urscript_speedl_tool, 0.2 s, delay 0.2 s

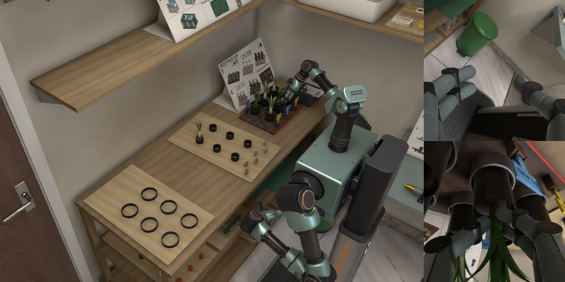R 382 1291 1779, -54 84 -5, 4 -3 -100, 7, tips 0 -12 146, 12 10 146, -12 13 147. L 290 1395 1086, 59 53 61, 77 -60 -21, 44, tips 0 31 145, 12 -30 147, -12 -30 147. Base. Camera 1409, 0 67 74, 100 0 0

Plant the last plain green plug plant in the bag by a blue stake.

speedl(in_tool([0.000, 0.000, 0.000, 0.00, 0.00, 0.00]), a=5) # right
rq_move(217) # right
set_thumb([0.000, -0.022, -0.005]) # right
set_index([0.000, 0.023, 0.000]) # right
set_middle([0.000, 0.020, -0.004]) # right
speedl(in_tool([0.000, 0.000, 0.000, 0.00, 0.00, 0.00]), a=5) # left
rq_move(165) # left
set_thumb([0.000, 0.000, 0.000]) # left
set_index([0.000, 0.000, 0.000]) # left
set_middle([0.000, 0.000, 0.000]) # left
set_base([0.000, 0.000, 0.00])
